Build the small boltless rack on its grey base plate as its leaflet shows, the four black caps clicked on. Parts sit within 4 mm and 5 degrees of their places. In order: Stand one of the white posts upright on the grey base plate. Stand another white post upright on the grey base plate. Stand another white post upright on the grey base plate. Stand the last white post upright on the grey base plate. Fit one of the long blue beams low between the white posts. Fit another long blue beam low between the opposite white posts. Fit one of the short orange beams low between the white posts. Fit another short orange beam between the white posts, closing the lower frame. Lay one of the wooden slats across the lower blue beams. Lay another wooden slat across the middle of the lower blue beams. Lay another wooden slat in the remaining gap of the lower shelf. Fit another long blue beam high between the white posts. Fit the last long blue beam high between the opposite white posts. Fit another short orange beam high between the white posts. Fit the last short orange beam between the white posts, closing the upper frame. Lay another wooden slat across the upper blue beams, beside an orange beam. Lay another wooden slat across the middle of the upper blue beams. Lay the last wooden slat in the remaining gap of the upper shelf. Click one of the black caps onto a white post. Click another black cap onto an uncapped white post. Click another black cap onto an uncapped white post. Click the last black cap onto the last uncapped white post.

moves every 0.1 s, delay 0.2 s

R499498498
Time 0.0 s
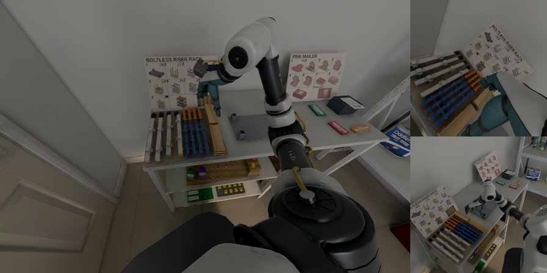C548 R508572350500600500446500584096t515488623i521606624m504606625r487607622l472604602e572583324

hold
Ri501500500r500489501l500498501
Ri502500500m501500500r500458494l502476507
Rm502500500r502437467l506446496
Rm502500500r503451448l507440468
Ri501500500l505464455
Rl501490466
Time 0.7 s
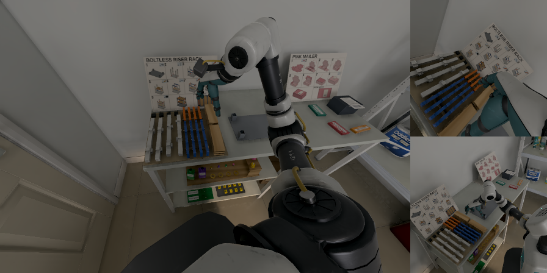C548 R508572350500600500446500584096t515488623i523606624m506606625r490540579l478540585e572583324

Rl500501485
Rr500501495
R500496499l500501497
R500491499e504492498
R500483498e504485497
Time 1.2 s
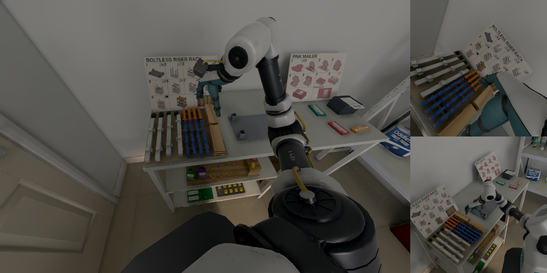C548 R508572350500600500446500584096t515488623i524605624m506606625r490540566l478539560e572583324

R499475498501500500500e503478496
R499471497e502475496
R499469498e500473497
R499470498e501473497
R499472499e503474496
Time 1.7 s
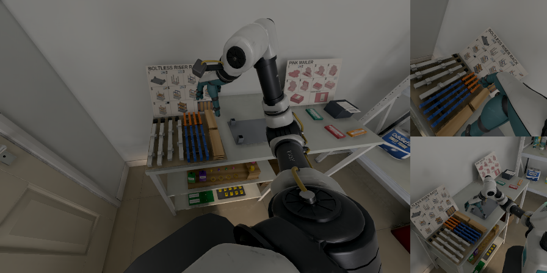C547 R506571353500600500446499584096t515488623i524605624m506606625r490540566l478539560e568584327

R499472499e504474496
R499473499e503474496
R499473499e503474497
R499474499e503474497
R499474499e504475497
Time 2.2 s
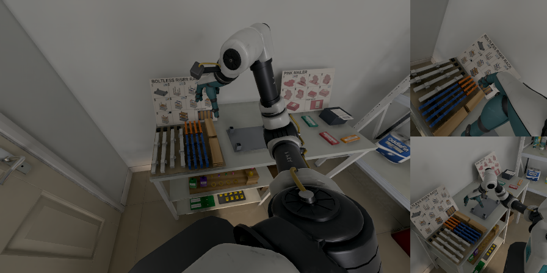C546 R505572356500600500446500584096t515488623i524605624m506606625r490540566l478539560e566584328

R499475499e504475497
R499475499e504476497
R499477499e505477497
R499481499e507479496
R499487499e508484496
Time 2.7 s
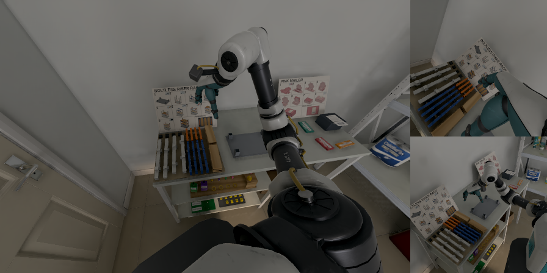C545 R504573357500600500446500584096t515488623i524605624m506606625r490540566l478539560e565586329

hold
R499498498
hold
hold
hold
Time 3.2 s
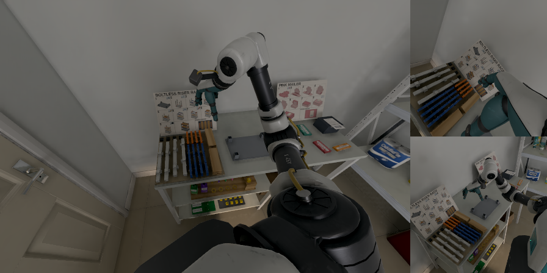C545 R504575357500600500446500584096t515488623i524605624m506606625r490540566l478539559e566586328

hold
B500500506
B499499519
B498499535
B497498549
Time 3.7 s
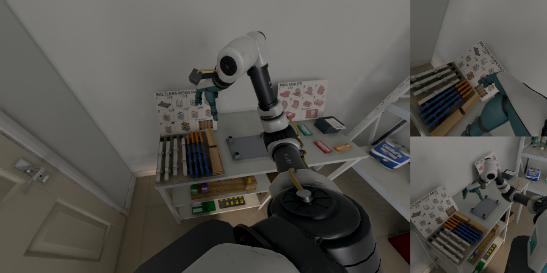C545 R504574357500600500446500584096t515488623i524605624m506606625r490540566l478539559e567586327

B497498561
B497498570
B497498575
B497497575
B497497573
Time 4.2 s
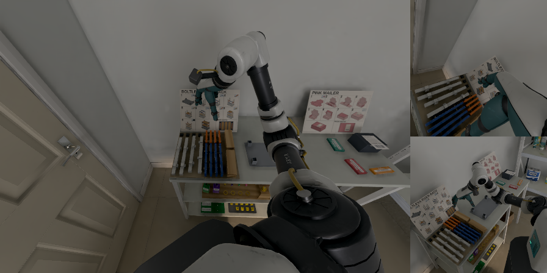C545 R504574357500600500446500584096t515488623i524605624m506606625r490540566l478539559e566586328

B497498566
B497499555
B498499542
B499499527
hold
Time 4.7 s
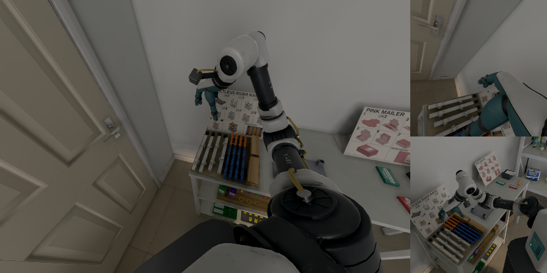C545 R504574357500600500446500584096t515488623i524605624m506606625r490540566l478539560e567586327

hold
hold
hold
hold
hold
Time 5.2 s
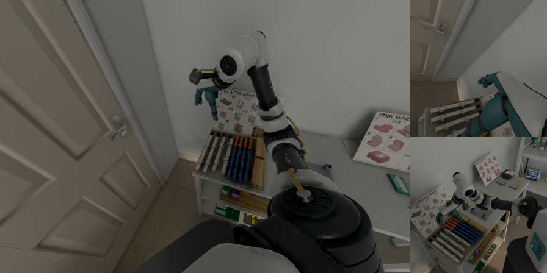C545 R504574357500600500446500584096t515488623i524605624m506606625r490540566l478539559e566586328

hold
R497500498500500501500
R493501497499499503500
R489504496497499506500
R484505494496498508500
R480508492494498511500
R477509490493498513500
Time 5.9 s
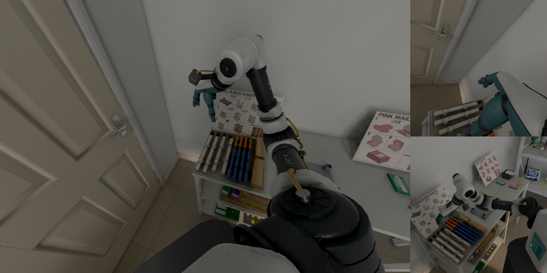C545 R500576356493600497445499584096t515488623i524605624m506606625r490540566l478539559e566587327

R474509488490499516500
R471508486488499519500
R469508483485500521500
R469506481482501524500
R469503480479502525500
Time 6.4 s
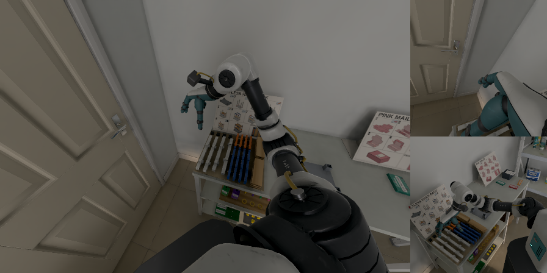C545 R485581349464591478444499583096t515488623i524605624m506606625r490540566l478539559e567594323

R471500480475503527500
R473496482472505528500
R477492485468507530500
R482489490465509530500
R488487497462510530500
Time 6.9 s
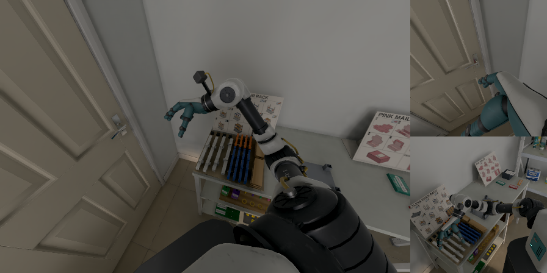C545 R472578340429549450449512585096t515488623i524605624m506606625r490540566l478539559e571603315

R494487505460512530500
R500489513458514530500
R508493522456516529500
R515499530455517528500
R522507537454519527500
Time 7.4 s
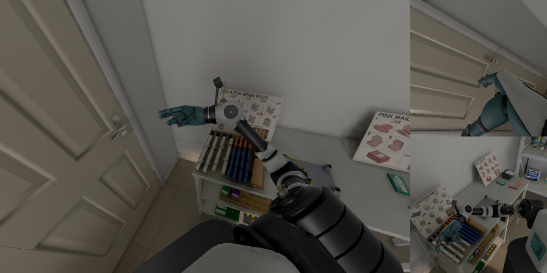C545 R470572344412483456453542578096t515488623i524605624m506606625r490540566l478539559e576611303

R529516542454520527500
R535525543455521525500
R540535543456522524500
R544543540458523522500
R547550536461524521500
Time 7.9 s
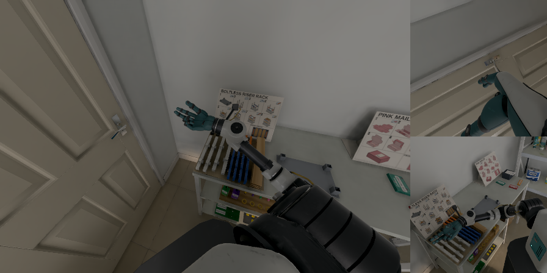C545 R487581369429434525449572547096t515488623i524605624m506606625r490540566l478539559e583615289

R548554529464524519500
R549556523467523517500
R547555515470522515500
R545554509473521513500e510497481
R541549504476520511500e509497484
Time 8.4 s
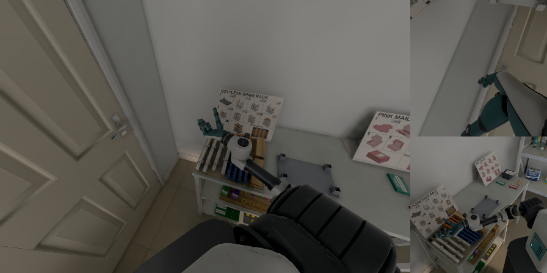C545 R513608383467449579441577524096t515488623i524605624m506606625r490540566l478539559e588617277

R536543501480517508500
R531537498484515507500
R525531497487512505500
R518522497491510504500
R511513498494506502500
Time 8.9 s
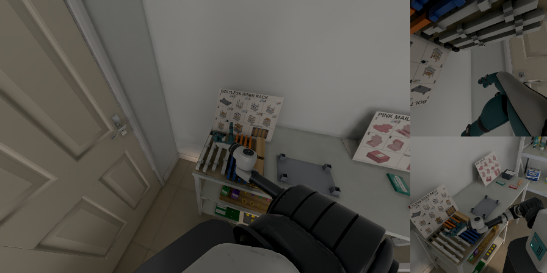C545 R529627384492471595437575518096t515488623i524605624m506606625r490540566l478539559e592616270

R505506498497503501500
hold
hold
hold
hold
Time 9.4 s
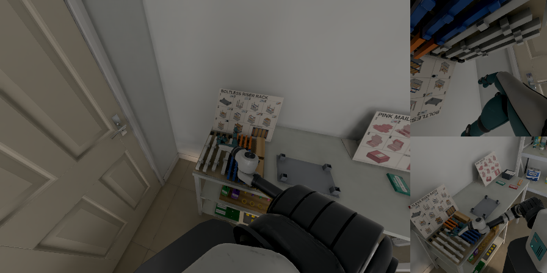C545 R533631383498476597436575517096t515488623i524605624m506606625r490540566l478539559e592615269

R497499500499501501500t500501500i500499500m500499500
R497500500497503504500t500512501i500485501m500488500
R496502500495505508500i500485501
R496504500494506512500t500513501i500488500m500488500
R495506499492508515500t500511500i500489500m500488500
R493507500490509516500t500512500i500488500m500488500
R491507500489509517500t500512500i500488500m500488500
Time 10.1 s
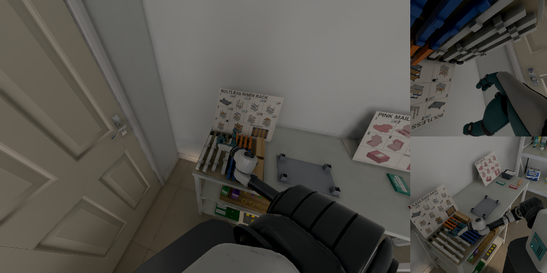C545 R532633383507483598429568517073t515502625i524589625m506592625r490540566l478539559e588620267

R490508500489509517500t500512500i500488500m500488500
R490508501489508516500t500510500i500493500m500488500
R488508501488508516500t500509500i500495500m500495500
R487508502487508516500t500503500i500497500m500495500
R484507502487508516500t500503500
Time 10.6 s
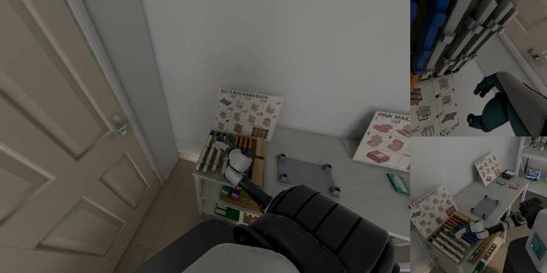C545 R529639383524507597414548518035t515521625i524571625m506572625r490540566l478539559e577626266

R483507502486507515500t500503499i500498499m500497499
R482507502486507515500t501511498i499494499m500495498r500500498l501500498
R481507502485507515500t500504499i500498499m500498499r500500499l501500500
R480506502485507514500t500508498i500496499m500496499r500500498l500500499
R479506502484506514500t499495501i501503501m500502501r500500501l500500501
